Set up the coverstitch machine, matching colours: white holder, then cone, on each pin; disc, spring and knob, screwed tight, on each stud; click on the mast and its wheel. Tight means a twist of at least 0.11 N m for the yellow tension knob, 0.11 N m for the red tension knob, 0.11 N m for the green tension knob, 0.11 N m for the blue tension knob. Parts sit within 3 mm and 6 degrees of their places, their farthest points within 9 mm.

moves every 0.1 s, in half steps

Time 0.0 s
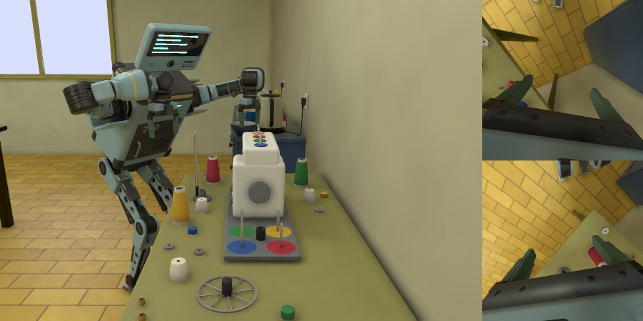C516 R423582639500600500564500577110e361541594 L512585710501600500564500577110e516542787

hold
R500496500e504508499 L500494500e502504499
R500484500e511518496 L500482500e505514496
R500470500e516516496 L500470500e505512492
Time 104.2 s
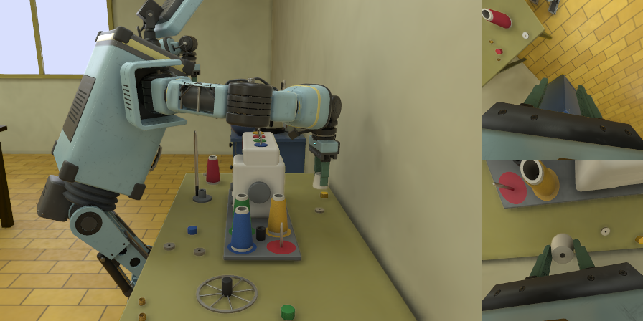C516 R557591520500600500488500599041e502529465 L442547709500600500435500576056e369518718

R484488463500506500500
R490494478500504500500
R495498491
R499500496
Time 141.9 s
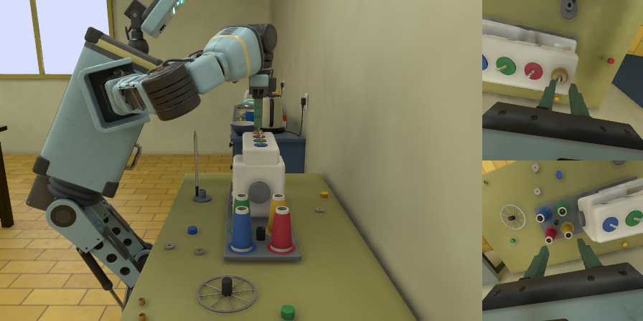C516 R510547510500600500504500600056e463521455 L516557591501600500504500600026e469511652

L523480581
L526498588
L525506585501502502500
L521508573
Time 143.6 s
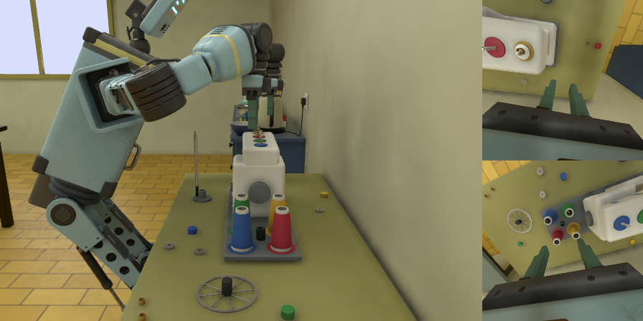C516 R506547501500600500512500599056e454521450 L528557608500600500512500599026e474513663

B507500441
B509501434
B509501429
B510500425
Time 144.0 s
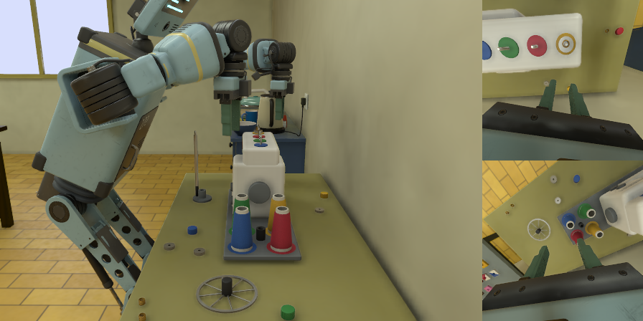C516 R491547481500600500531500595056e431521440 L534557581500600500531500595026e492513645

B510500422
B510500422
B509500425
B509500430
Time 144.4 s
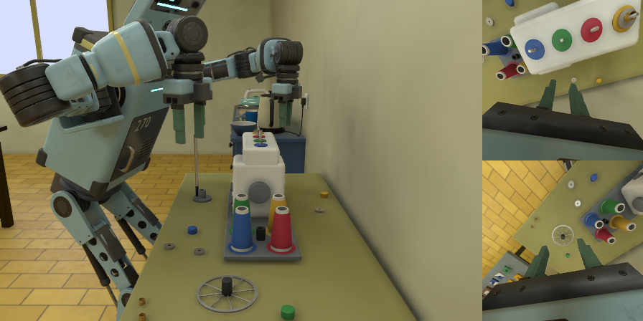C516 R469547460500600500553500585056e401521435 L534557548500600500553500585026e508513620

B508500435
B507500441
B506500450
B505500461
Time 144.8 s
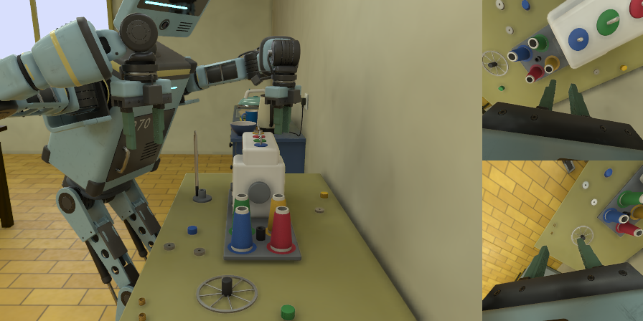C516 R450547449500600500566500575056e377521436 L529557525500600500566500575026e516513598

B504500472
B502501483
hold
hold
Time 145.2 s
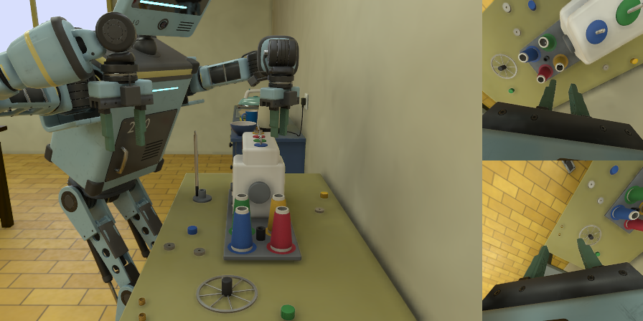C516 R442547445500600500571500570056e369521437 L526557515500600500571499570026e518513591

hold
hold
R508516510500498500488
R515532522500496500500
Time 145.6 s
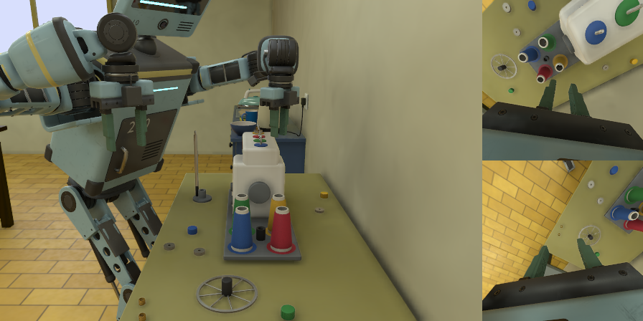C516 R442549446500600500571500571053e370522437 L526557515500600500571500570026e518513592

R523548534500492500500
R530560542500490500500
R535572549500490500500
R539580554502488499500
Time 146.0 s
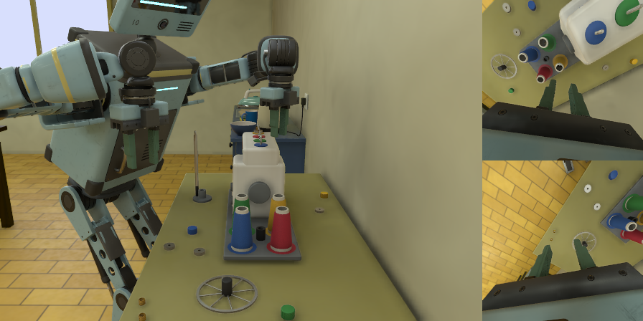C516 R449561455500600500566500575044e375524436 L526557515500600500571500570026e518513592

R539580554502488499500
R540580556500488500500e550518497
R539580554499488498500e553516500
R537580555499488498500
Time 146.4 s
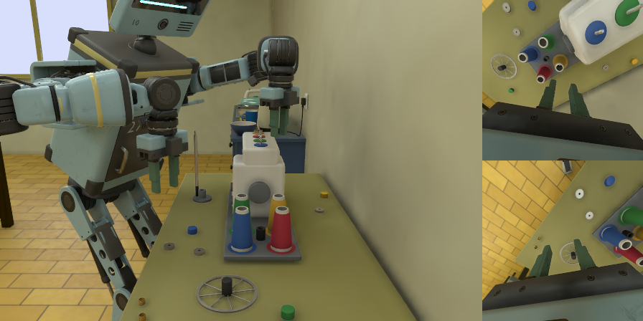C516 R456577466500600500560500580044e386528436 L526557515500600500571500570026e518513592

R537582555502488499500
R538584552502488499500
R538584550500488500500
R535584549499488498500
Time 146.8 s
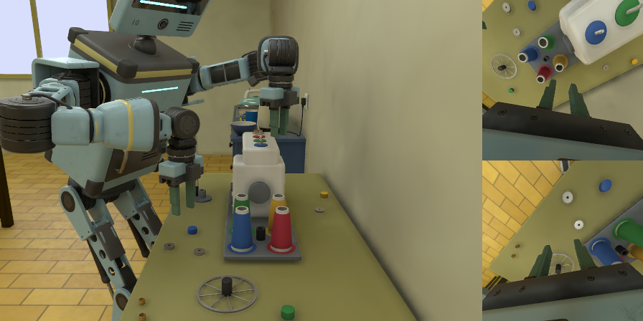C516 R466597479500600501552500586044e400536437 L526557515500600500571500570026e518513592

R533586548499486498500e557538517
R528584541500488500500e552536519
R521574528500490500500
R513564519501492497500
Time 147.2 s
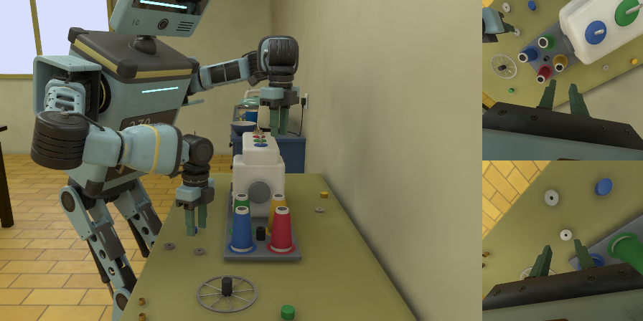C516 R472616488500600501544500590044e411545441 L526557515500600500571500570026e518512592

R505546509
R501528502
R500514500500500500500
hold
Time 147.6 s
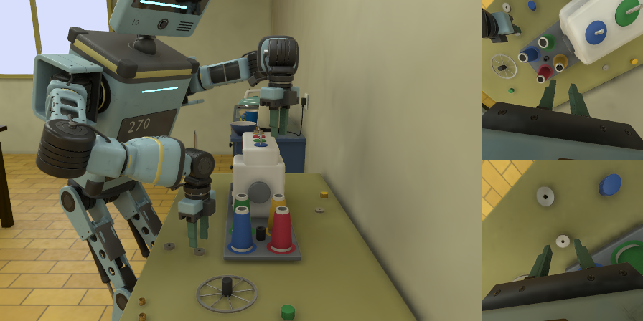C516 R472623489500600501542499591044e412549443 L526557515500600500571500570026e518513592

hold
hold
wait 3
R500516500
R499532498
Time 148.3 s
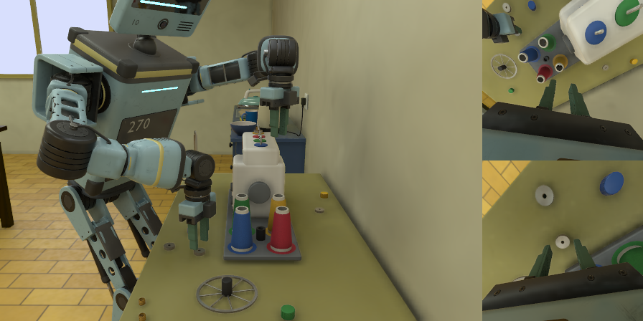C516 R473625489501600501542499591044e412549443 L526557515500600500571500570026e518513592

R497534499
R500524500
R500514500
hold
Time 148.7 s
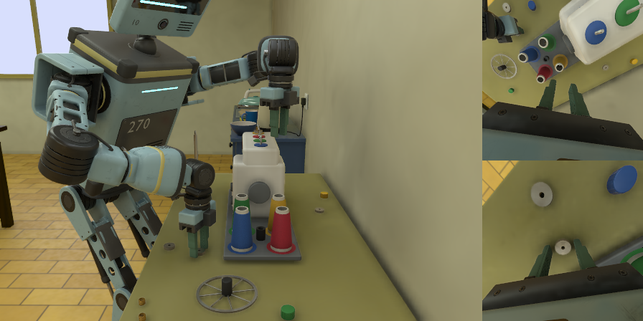C516 R473630489500600501542499591044e412552444 L526557515500600500571500570026e518513592

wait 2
R500500500500500500460
R500500500500500500460
R500500500500500500460
R500500500500500500471
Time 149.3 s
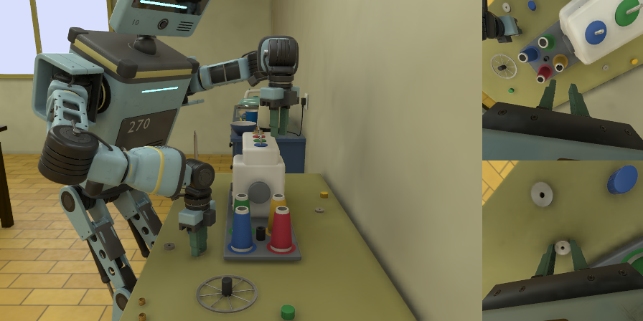C516 R472630489500600501542499591028e412552444 L526557515500600500571500570026e518513592

hold
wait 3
R500480500 L503498520500498500500
R501456502500498500500 L505494543500494500500
R504434505500494500500 L507492566500490500500
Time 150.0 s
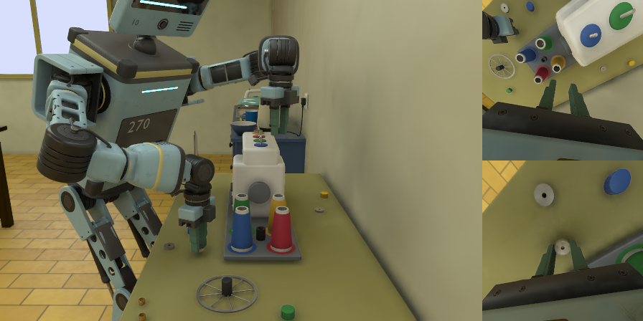C516 R472625489501600501542499591028e412550443 L527556520500600500570500572026e520512596

R503420509500492500500 L507492583500490500500
R504408518500492500500e511454496 L510490596500488500500
R508402527501492502500e521450499 L511490605500486500500
R513404540501490502500 L510490607501486502500
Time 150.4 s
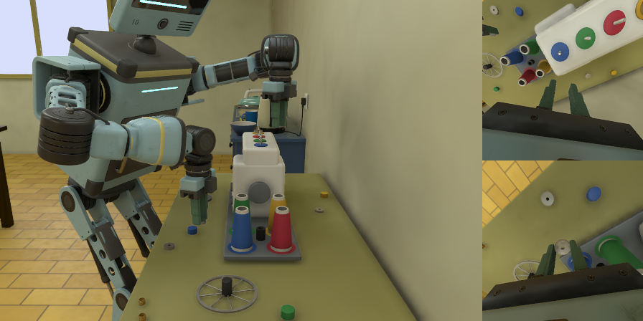C516 R473609491501600501537499593028e414541442 L528554537501600500564500577026e526512616

R516410554501490502500 L510490607501486502500
R518418566500490500500 L511488605500486500500
R519426576500490500500 L512490607502486499500e495500602
R523436581500490500500 L512490607503486501500
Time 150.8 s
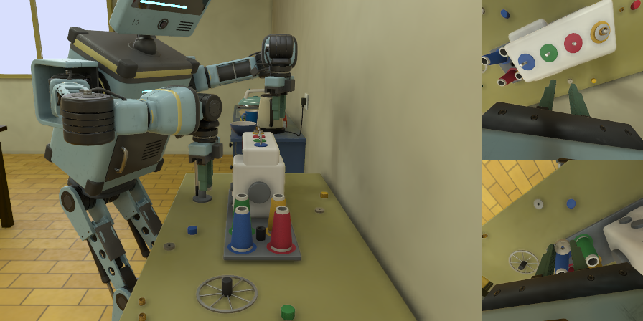C516 R477588506500600501528499596028e425533447 L531552563501600500554500584026e526513639

R529442583500492500500 L511490605501486502500
R530448583500492500500 L511494605501486502500
R537444582500490500500 L511490605502486499500
R544444580500490500500 L509490605502486499500e461504591
